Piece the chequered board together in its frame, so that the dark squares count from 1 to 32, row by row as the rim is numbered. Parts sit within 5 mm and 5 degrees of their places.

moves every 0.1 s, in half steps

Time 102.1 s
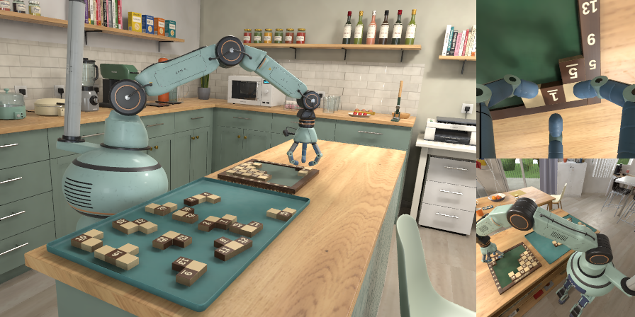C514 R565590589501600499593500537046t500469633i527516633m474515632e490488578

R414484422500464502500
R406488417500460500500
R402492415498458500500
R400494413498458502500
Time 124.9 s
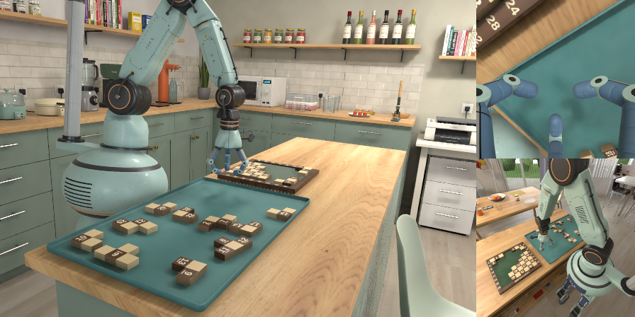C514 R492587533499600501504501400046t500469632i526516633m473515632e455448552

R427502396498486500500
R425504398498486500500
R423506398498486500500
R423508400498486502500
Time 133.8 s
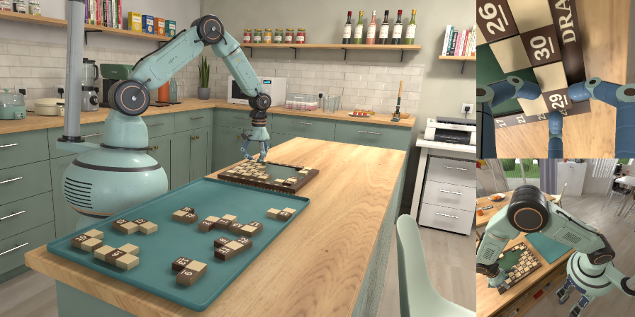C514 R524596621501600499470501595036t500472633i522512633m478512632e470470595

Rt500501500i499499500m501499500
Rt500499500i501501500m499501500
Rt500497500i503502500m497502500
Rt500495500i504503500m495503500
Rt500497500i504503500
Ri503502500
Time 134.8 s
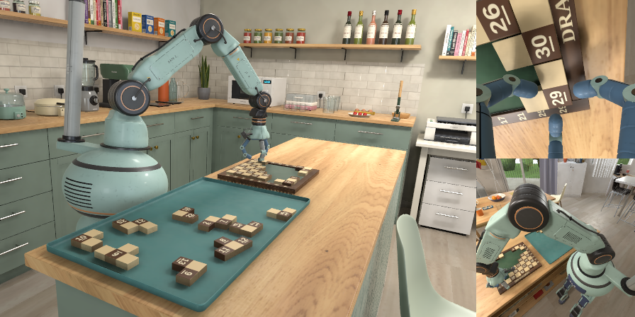C514 R524594621501600499470501595046t500469633i527515633m473515633e469469595

R501472472500508500500
R503476442500514500500
R506482408500522500500
R509486386500528500500
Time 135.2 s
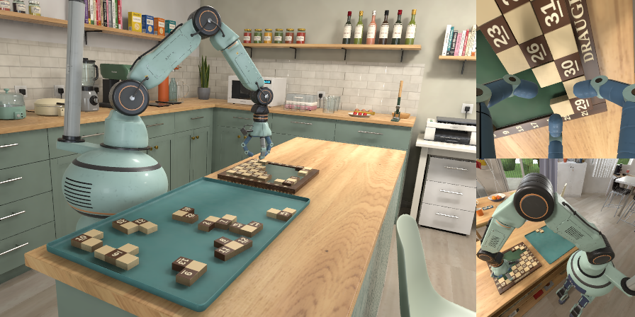C514 R525589606501600499483501598046t500469633i527515633m473515633e468464588

R510488372500530500500
R508492370500530500500
R508494370498532500500
R510496370498532500500
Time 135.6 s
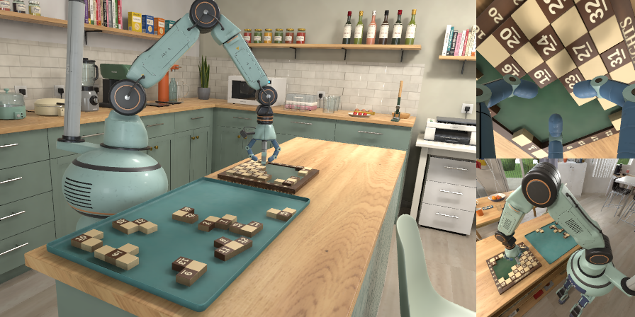C514 R527588578501600499506501600046t500469633i527515633m473515633e469460575

R510496370500532500500
R508498370500532500500
R508500370498532500500
R510500368498532500500
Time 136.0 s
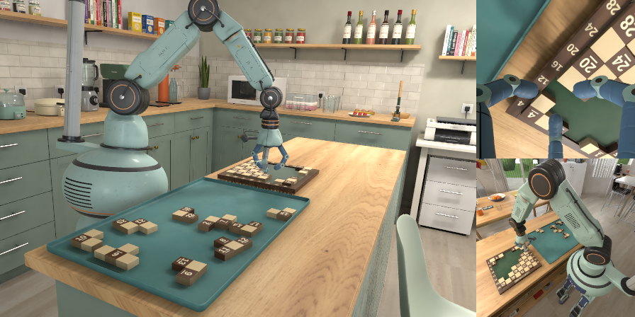C514 R529587550500600500530500595046t500469633i527515633m473515633e471459561

R510500370498530500500
R508502368500532500500
R510504372500532500500
R508504372498530500500
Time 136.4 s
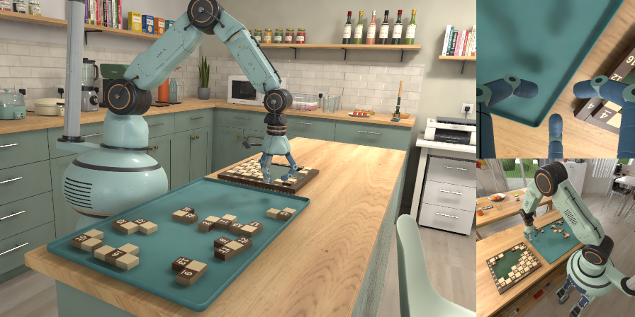C514 R532588521500600501552499585046t500469633i527515633m473515633e474463547

R508506370498530500500
R510508372498532500500
R510510380498530500500
R507510398500524500500
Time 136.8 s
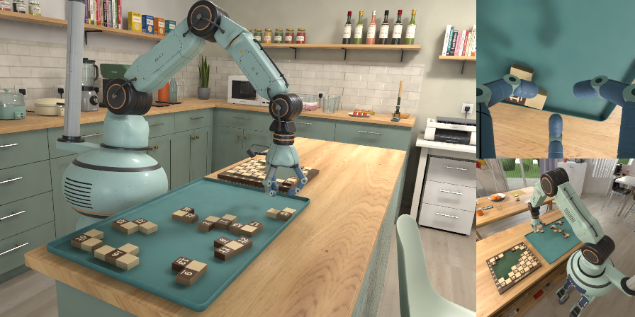C514 R534590494500600501570500572046t500469633i527515633m473515633e477469531

R506510418500520500500
R505512436498516498500
R504512458498510498500
R501512478498506500500
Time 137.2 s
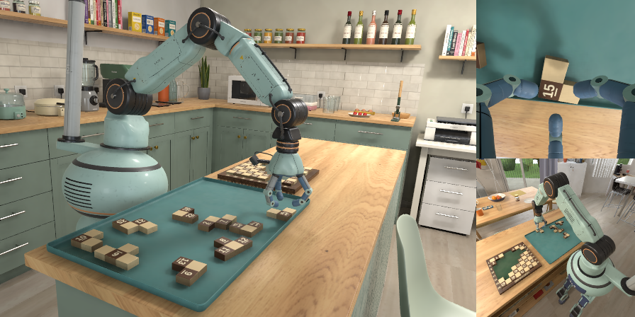C514 R535592482501600501577499564046t500469633i527515633m473515633e478475523

R500506490
hold
R500500500
hold
R500502500
R500514500
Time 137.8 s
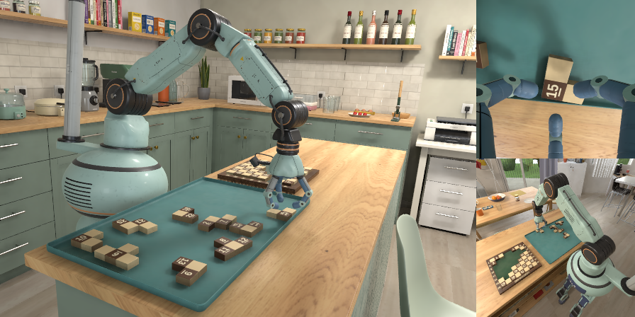C514 R535593481500600500577500564046t500469633i527515633m473515633e478476522

R502524502
R502524502
R500518500
R500512500
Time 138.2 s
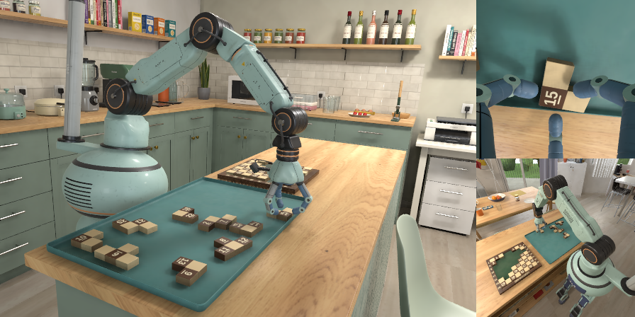C514 R535597482500600500577500564046t500469633i527515633m473515633e480479521

R500506500
hold
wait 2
Rt500504500i495498500m504497500
hold
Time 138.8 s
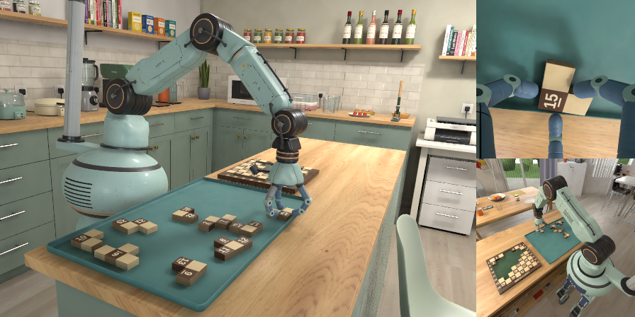C514 R535598482500600500577500564046t500469633i527515633m473515633e480479521

Rt500503500i496497500m505497500
Rt500505500i496497500m505498500
Rt500505500i496497500m505498500
Rt500501500i499500500m500500499
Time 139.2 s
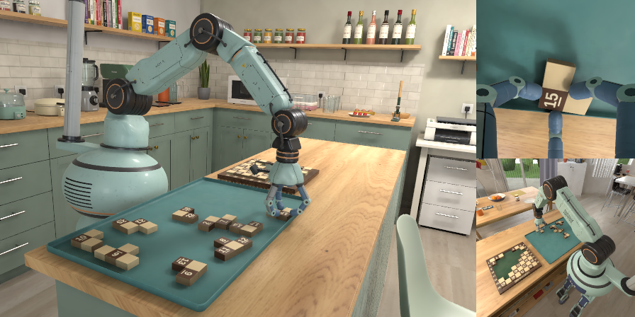C514 R535598482500600500577500564036t500474633i523513634m478513634e480479521

R500502500t500501498i496498497m504498497
Rt500502497i494497496m506497496
Rt500502498i495497497m505497497
Rm505498498
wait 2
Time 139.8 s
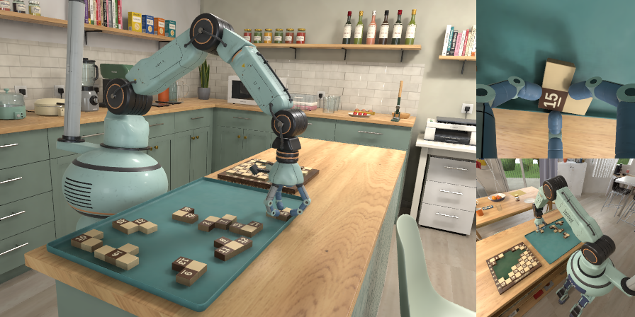C514 R535598482500600500577500564036t500473632i523512633m478512633e480479521

R500482500
R500464504500498500500i494498497
R501462526500486500500t500503499
R501470556500472502500
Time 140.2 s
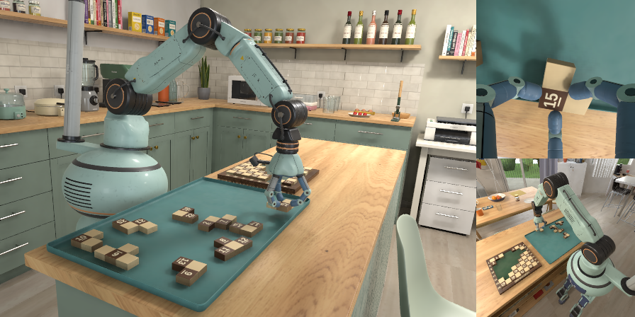C514 R535592485501600500572500569036t500474632i523513633m478512633e478475523

R502476590500458502500m506498497
R503480614500446500500
R504484628500438500500
R502488630502436502500
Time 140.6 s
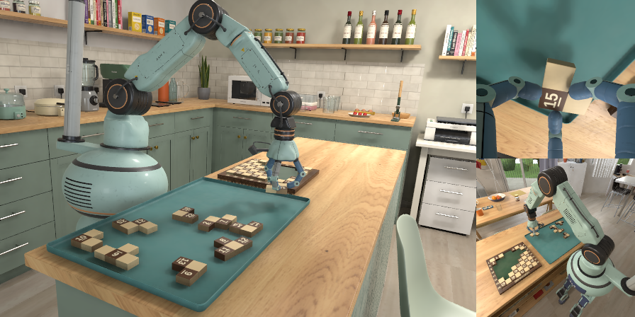C514 R535588507500600499543500590036t500474633i523513633m478512633e477467537

R504490628502436500500
R504492632502436500500
R502496634500436500500
R504498632500436500500
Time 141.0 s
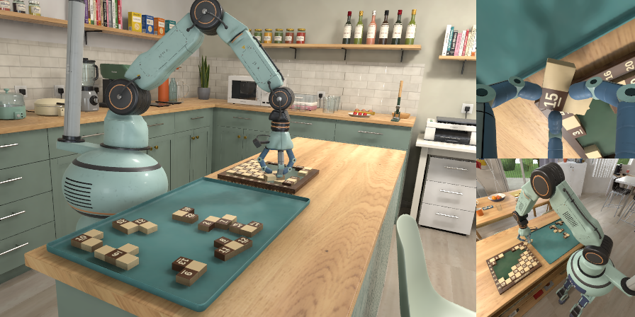C514 R535586539500600499490501600036t500474633i523513633m478512633e475463553

R504500630502436502500
R502502630502436502500
R502506618502442500500
R503508604502450500500
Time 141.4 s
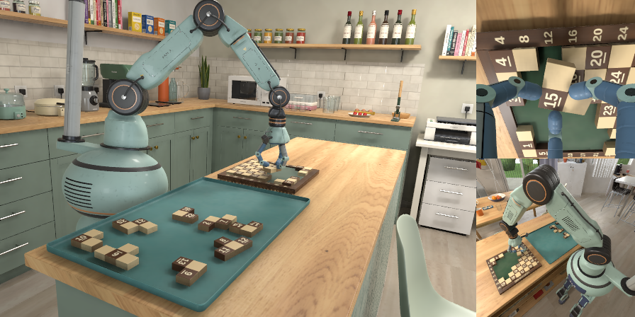C514 R536587563500600500451500587036t500474633i523513633m478512633e474463566

R502510584502458500500
R501512564502468500500
R502514542500480500500
R501512522500490500500
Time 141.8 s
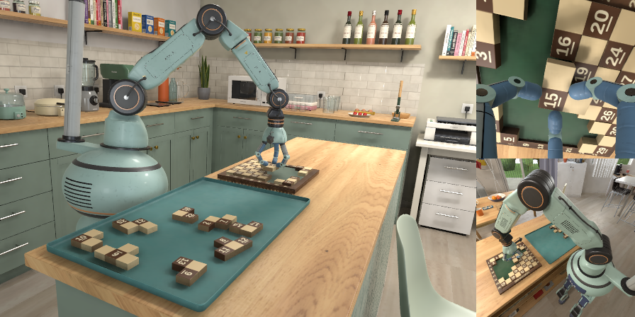C514 R536590578499600500431500572036t500474633i523513633m478512633e475465573

R500506510502496498500
R500502502
hold
hold
hold
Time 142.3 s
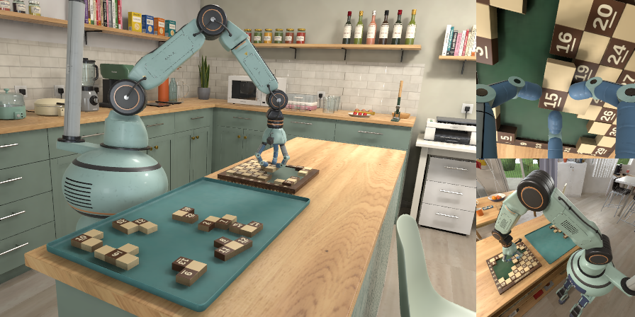C514 R536590579500600501430500571036t500474633i523513633m478512633e475465574

R500504500
R500508500
R500506500
R500504500
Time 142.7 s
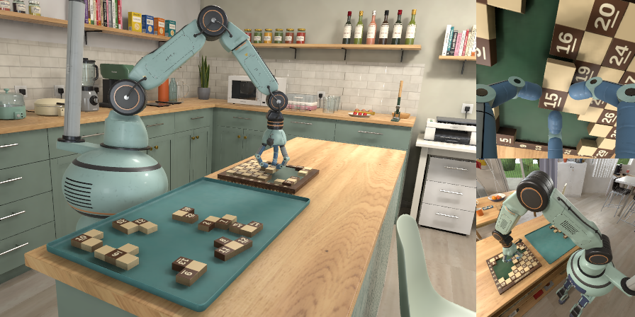C514 R536592579500600501430500571036t500474633i523513633m478512633e476466574

R500506500
R500506500
R500508500
R500510500
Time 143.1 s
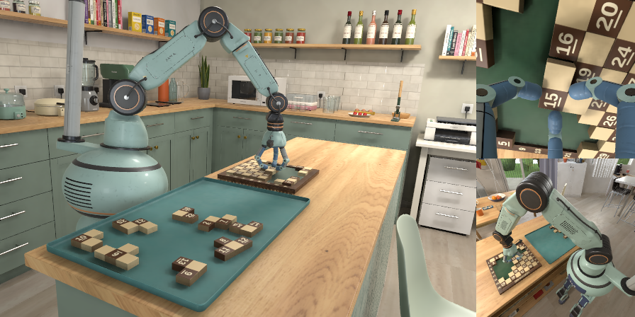C514 R536593579500600501430500571036t500474633i523513633m478512633e476466574

R500510500
R500506500
R498504498
R496504498
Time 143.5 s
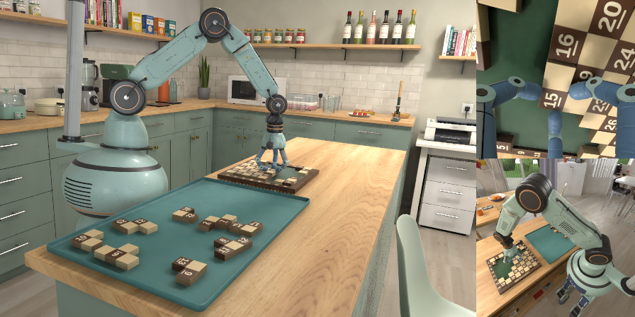C514 R536595579500600501430500571036t500474633i523513633m478512633e477467574

R498504498
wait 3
Rt500501500i497499499m503499499
Rt500499500i499500500m501500500
Rt500498500i502501500m498501500
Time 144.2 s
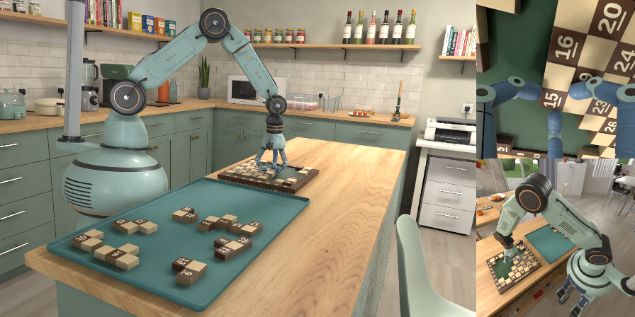C514 R536595579500600501430500571036t500474633i523513633m478512633e477467574

Rt500495500i504502500m496502500
Ri505503500m495503500
Ri503502500
hold
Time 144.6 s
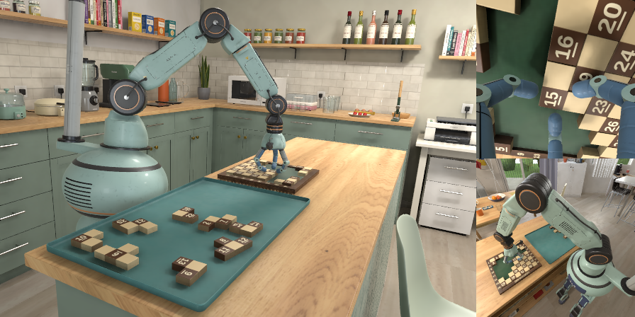C514 R536595579500600501430500571046t500469633i527515633m473515633e477467574

hold
hold
hold
R500492500
R500478500
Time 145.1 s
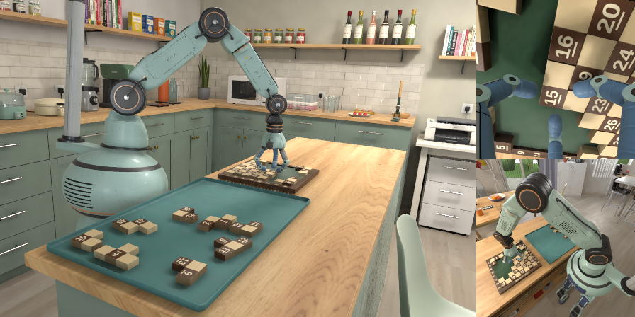C514 R536594579500600501430500571047t500469633i527515633m473515633e477467574

R491472488502502500500
R476474465502508500500
R459478438500516500500
R444484415500524502500
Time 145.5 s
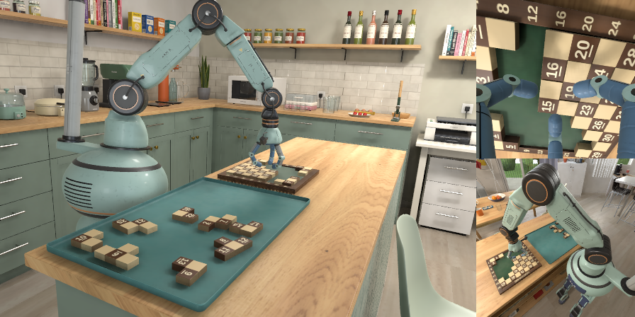C514 R529588569500600501436499577047t500469633i527515633m473515633e472461570

R433488401500528502500
R429492394498530500500
R429494392498530500500
R427496392498530502500
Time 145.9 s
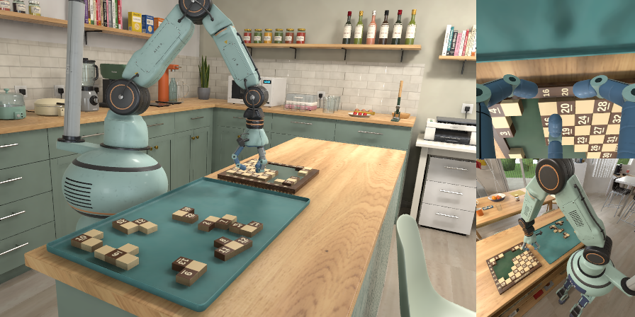C514 R516587549501600501452499588047t500469633i527515633m473515633e465454560

R425498390498530502500
R427500390498530502500
R427502392500530502500
R427502390500530502500
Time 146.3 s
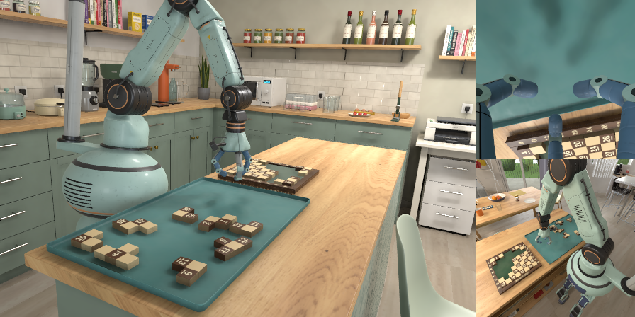C514 R498587522501600502476498597047t500469633i527515633m473515633e459450548

R427504390498530502500
R427506390498530502500
R427508390498530502500
R425510388498530502500
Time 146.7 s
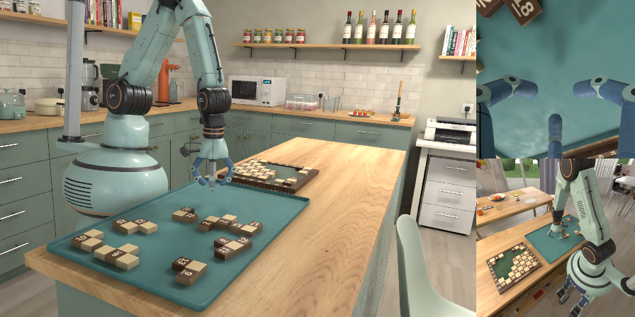C514 R484587502501600502496498600047t500469633i527515633m473515633e454450534

R429510394498528502500
R438512407498526502500
R448512419498522502500
R459514436498516502500
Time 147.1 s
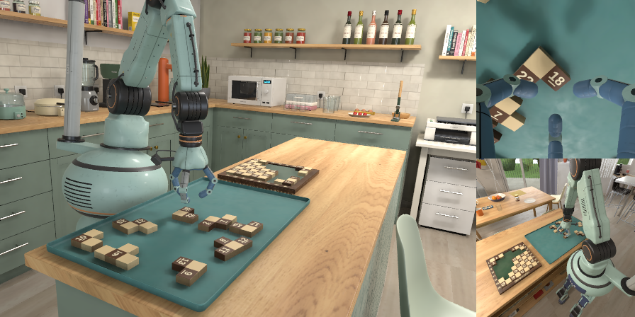C514 R471590481500600502515498599047t500469633i527515633m473515633e449452520

R470514453498512500500
R481514471498508500500
R493510486
R498504496
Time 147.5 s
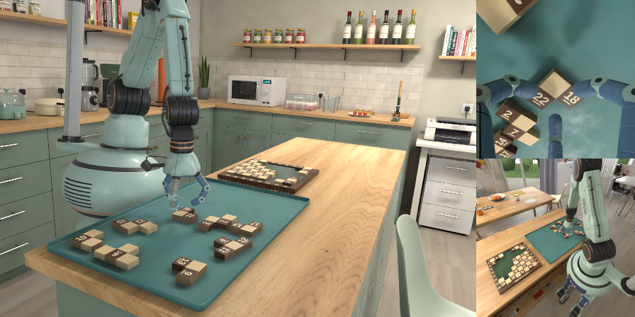C514 R466593474501600501522499598047t500469633i527515633m473515633e447455514

hold
hold
R500514500498502502500
R502526502
R502526502
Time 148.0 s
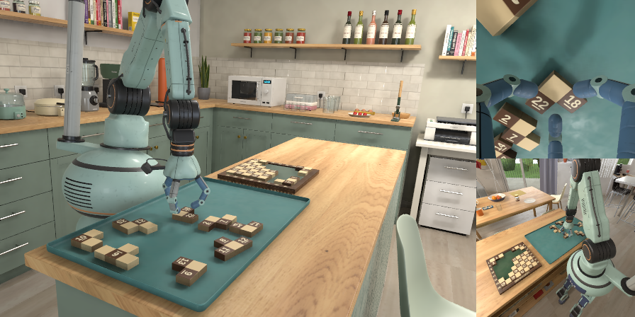C514 R466595474500600500523500597047t500469633i527515633m473515633e449456513

R500518500
R500512500
R500506500
hold
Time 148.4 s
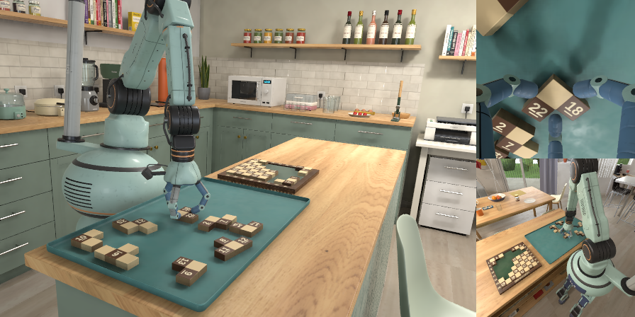C514 R466598474500600500522500597047t500469633i527515633m473515633e450458511

hold
R500500500t500504500i495497500m505498500
hold
Ri495497500m505498500
Rt500506500i495497500m505497500
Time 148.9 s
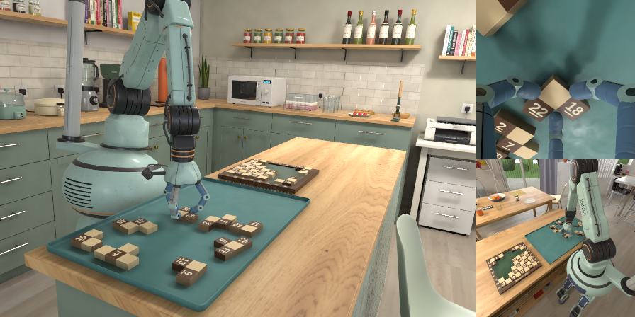C514 R467598474500600500522500597038t500472633i523513633m477514633e450458511

Ri495497500m505497500
Rt500500499i498500499m501499499
Rt500502498i495498497m504497497
Rt500503497i494497495m506496495
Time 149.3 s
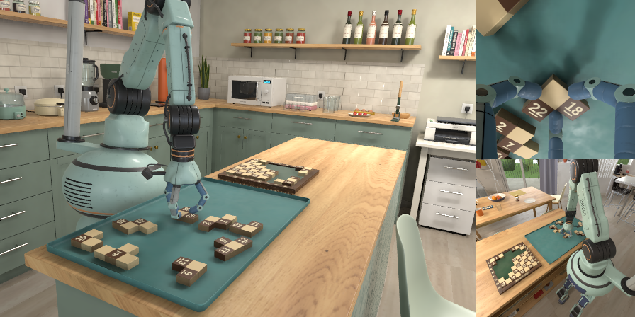C514 R466598474500600500522500597036t500473633i522512634m477513633e450458511

Ri494497496m506497496
Rm506497497
hold
hold
R500482500
